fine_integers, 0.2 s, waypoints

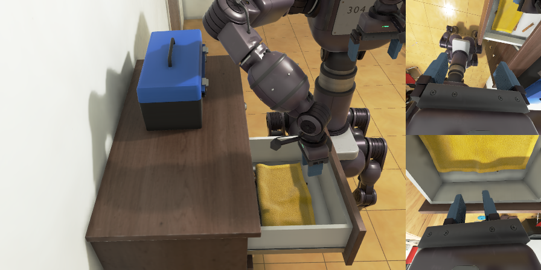R 595 -234 186, 3 10 -99, -99 -13 -4, 36. L 451 -83 461, 0 0 -100, 0 -100 0, 94. Camera 1298 -493 949, -75 -5 -66, -1 100 -6
59468,-23417,18598,-22894,20091,641,3599,45085,-8309,46074,-31407,-29,76,9400

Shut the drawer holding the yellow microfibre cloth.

58993,-23103,19180,-23111,20222,849,3599,45126,-8332,46063,-31406,-24,77,9400
